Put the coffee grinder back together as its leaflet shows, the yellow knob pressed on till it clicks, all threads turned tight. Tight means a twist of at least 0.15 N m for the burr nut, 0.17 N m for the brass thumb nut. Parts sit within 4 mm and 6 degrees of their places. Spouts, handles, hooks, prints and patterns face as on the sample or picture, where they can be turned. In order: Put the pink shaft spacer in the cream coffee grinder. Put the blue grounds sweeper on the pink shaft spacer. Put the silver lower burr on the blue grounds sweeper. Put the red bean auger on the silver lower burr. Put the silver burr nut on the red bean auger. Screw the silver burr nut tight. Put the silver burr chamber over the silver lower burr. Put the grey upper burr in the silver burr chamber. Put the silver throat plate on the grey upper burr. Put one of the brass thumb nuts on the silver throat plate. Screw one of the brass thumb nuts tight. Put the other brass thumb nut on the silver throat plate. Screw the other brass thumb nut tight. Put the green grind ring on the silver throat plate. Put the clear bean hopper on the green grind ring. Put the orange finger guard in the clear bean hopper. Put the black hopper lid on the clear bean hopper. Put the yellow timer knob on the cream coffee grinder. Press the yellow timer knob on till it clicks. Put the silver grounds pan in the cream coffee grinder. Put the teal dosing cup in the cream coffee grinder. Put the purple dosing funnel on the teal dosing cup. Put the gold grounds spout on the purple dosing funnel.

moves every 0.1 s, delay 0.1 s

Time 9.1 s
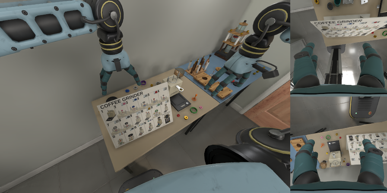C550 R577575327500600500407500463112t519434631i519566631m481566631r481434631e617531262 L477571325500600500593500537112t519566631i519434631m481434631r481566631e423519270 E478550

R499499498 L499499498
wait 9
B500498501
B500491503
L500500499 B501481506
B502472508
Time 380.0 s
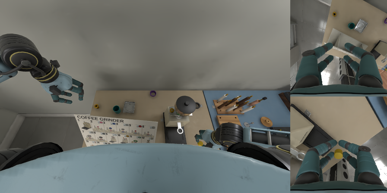C562 R579659266500600500570500429003t519489629i519507627m481517630r481482631e628551240 L425601304501600500594500534027t519522631i519478631m481478631r481521631e373548249 E500562

hold
B500501500
B500502500
B500504500
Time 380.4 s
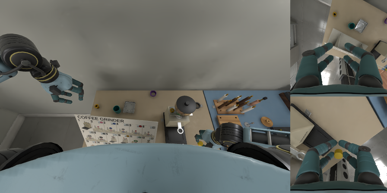C562 R578659266500600500570500429003t519489629i519507627m481517630r481482631e627551240 L425601304500600500594500534027t519522631i519478631m481478631r481521631e372548249 E500562

B500505500
B500507500
B500508499
B500509499
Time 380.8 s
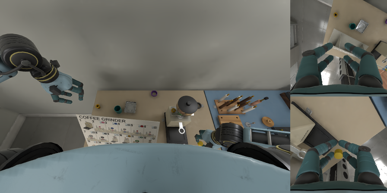C562 R579659266500600500570500429003t519489629i519507627m481517630r481482631e628551240 L425601304500600500594500534027t519522631i519478631m481478631r481521631e373548249 E500562

B500510500
B500511500
B500511500
B500510500
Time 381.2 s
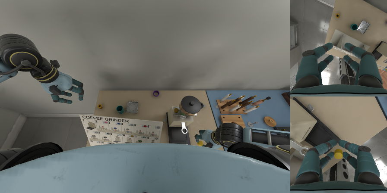C562 R579659266500600500570500429003t519489629i519507627m481517630r481482631e628551240 L425601304500600500594500534027t519522631i519478631m481478631r481521631e373548248 E500562

B500510500
B500510500
B500509500
B500508500
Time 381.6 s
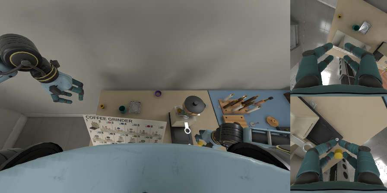C562 R579659266500600500570500429003t519489629i519507627m481517630r481482631e628551240 L425601304500600500594500534027t519522631i519478631m481478631r481521631e373548249 E500562

B501507499
B501506499
B500504500
hold
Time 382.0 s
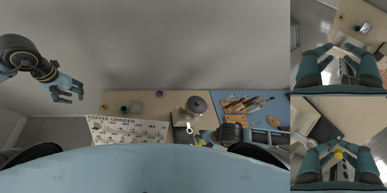C562 R579659266500600500570500429003t519489629i519507627m481517630r481482631e627551240 L425601304501600500594500534027t519522631i519478631m481478631r481521631e373548248 E500562

hold
hold
hold
hold
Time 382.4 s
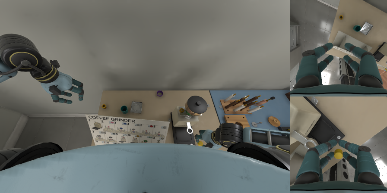C562 R579659266500600500570500429003t519489629i519507627m481517630r481482631e627551241 L425601304500600500594500534027t519522631i519478631m481478631r481521631e372548249 E500562

hold
hold
hold
hold
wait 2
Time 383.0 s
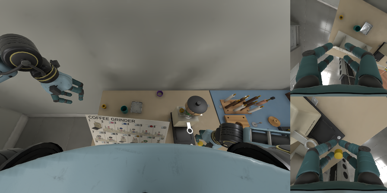C562 R579659266500600500570500429003t519489629i519507627m481517630r481482631e627551240 L425601304500600500594500534027t519522631i519478631m481478631r481521631e372548249 E500562

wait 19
R500496501
R500491504
R500486510
R501484513
R501488508
